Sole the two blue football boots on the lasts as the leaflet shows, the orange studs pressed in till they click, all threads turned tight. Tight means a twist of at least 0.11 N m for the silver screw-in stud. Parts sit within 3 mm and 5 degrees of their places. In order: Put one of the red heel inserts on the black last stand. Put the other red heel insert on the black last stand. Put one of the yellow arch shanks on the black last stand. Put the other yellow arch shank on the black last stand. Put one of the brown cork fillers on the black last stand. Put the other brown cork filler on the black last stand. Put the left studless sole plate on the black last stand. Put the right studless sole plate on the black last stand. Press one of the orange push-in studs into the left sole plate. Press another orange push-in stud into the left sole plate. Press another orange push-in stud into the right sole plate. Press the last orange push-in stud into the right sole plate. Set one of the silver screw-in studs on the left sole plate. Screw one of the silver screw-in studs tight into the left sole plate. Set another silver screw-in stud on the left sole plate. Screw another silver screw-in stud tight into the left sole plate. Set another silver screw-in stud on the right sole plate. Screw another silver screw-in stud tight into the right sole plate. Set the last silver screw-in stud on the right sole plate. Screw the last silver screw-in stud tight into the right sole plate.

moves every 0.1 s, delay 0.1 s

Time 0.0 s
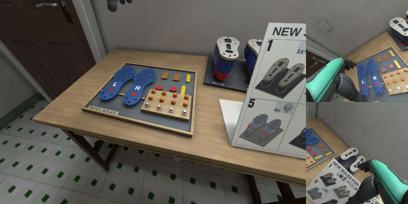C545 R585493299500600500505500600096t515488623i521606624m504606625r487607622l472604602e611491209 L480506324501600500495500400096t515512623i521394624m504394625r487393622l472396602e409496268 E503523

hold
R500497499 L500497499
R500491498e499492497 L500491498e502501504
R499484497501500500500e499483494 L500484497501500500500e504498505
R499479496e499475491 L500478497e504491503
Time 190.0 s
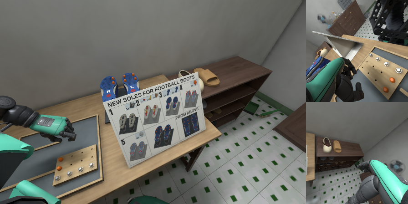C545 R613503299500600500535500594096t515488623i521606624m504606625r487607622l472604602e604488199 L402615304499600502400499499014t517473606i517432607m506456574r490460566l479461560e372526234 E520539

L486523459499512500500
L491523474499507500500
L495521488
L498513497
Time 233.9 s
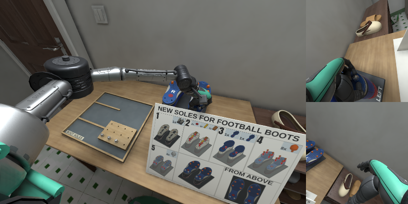C545 R613503299500600500535500594096t515488623i521606624m504606625r487607622l472604602e604488199 L545606339500600500408500460014t518473607i517433608m507456566r490458559l478460553e440544316 E520539

L500500500500450500500i500501500m500500505r500500504l500500502
L500500500500446500500m500501504r500500502l500500502
L500499499500444501500i500501500r500500502e542507495
L500500499500444501500l501501503
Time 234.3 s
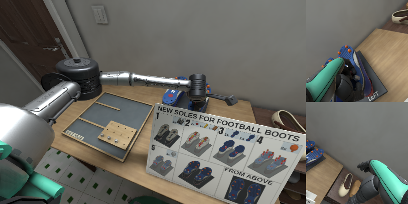C545 R613503299500600500535500594096t515488623i521606624m504606625r487607622l472604602e604488199 L545606339502600499458500409015t518474606i517432608m507456573r490459564l478460557e449546316 E520539

L501499499500444501500r500500501l501500501e551506488
L500500498500451502500t500496500i501504500r500501502l501500501
L500499498500468502500t500495500i501505500
L499500499500485501500
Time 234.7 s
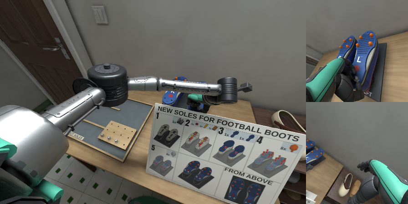C545 R613503299500600500535500594096t515488623i521606624m504606625r487607622l472604602e604488199 L545606339502600500534499406013t518473606i517433608m507456574r490459565l479461559e468549311 E520539

L499500499i500505500
Li500505500
Lt499504500i500505500
L500500500500508501500i500502500
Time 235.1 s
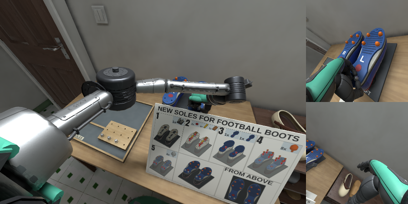C545 R613503299500600500535500594096t515488623i521606624m504606625r487607622l472604602e604488199 L545606339501600500546500411006t518469607i518439608m507456574r490460566l479461559e472550310 E520539

L500500500500528500500t500498498i500503498r500500499
L500500500500547500500t501491497i501506496m500500497r500500497l500500498e458491514
L499500500500554500500t502487495i502510494
L500499499500555500500t501490496m500500497r500500497l501500497e453489510
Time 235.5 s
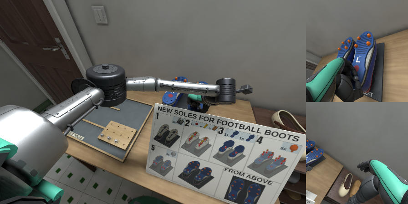C545 R613503299499600500535500594096t515488623i521606624m504606625r487607622l472604602e604488199 L545606339501600500510500401005t517469605i518441607m507456573r490460565l479461559e462548313 E520539

L501499499500556499500t501490496i502510495m500500497r500500497
L501500499499554499500i502511495m500500497l501499498
L500500499499549499500m500500497r500500497l500500498e474492501
L500500499500546499500m500500497l500500498
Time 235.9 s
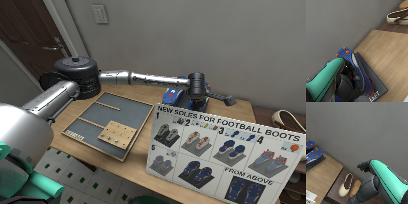C545 R613503299500600500535500594096t515488623i521606624m504606625r487607622l472604602e604488199 L546606339500600500435500424004t517467606i518440608m507456569r490460562l479460556e444545316 E520539

L500500499500542499500m500500497r500499497l500500498
L500500499500539499500
L500500499500537500500m500500497r500499497l500499498
L500500499500528500500
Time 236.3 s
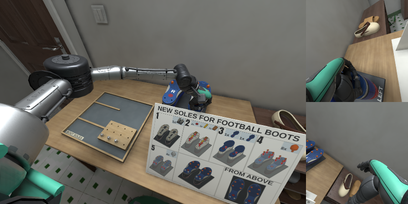C545 R613503299500600500535500594096t515488623i521606624m504606625r487607622l472604602e604488199 L546606339500600500403501477004t517467606i518440608m507456566r490459559l479460553e440544316 E520539

L500500499500517499500t501493496i502509495e506505499
Lt501497498i501504498m500500501r500500501
Lt500501500i500499500m500500502l500501501
L499500499500500500500
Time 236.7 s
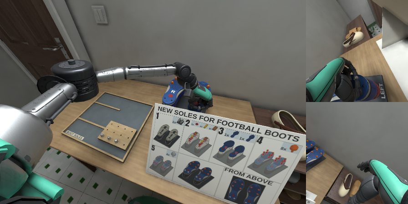C545 R613503299500600500535500594096t515488623i521606624m504606625r487607622l472604602e604488199 L546606340501600501400501506004t517467606i518440608m507456564r490459557l478459552e443547315 E520539

L500500499500499500500t500503501i500498500
L499500500500486501500t500503500i500498500
L499500500499470501500t500506500i499494500m500500501r500500501l501500501
L499499500500462500500i499493500m500500504r500500502l500500503e493488501
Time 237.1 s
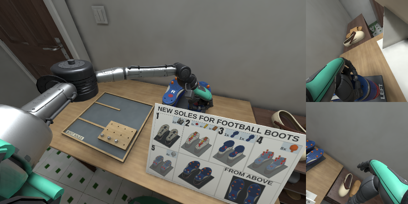C545 R613503299500600500535500594096t515488623i521606624m504606625r487607622l472604602e604488199 L546606339500600500400500498007t517470607i518438608m507456565r490459558l478460553e442546316 E520539

L499499499500460500500t500503500i499493499m500500506
L500500500500459500500m500500506r500500502l500500502
L501499500500456500500i499500500m499500505r500500502l501500502
L501499500500451500500i500502500e524502500
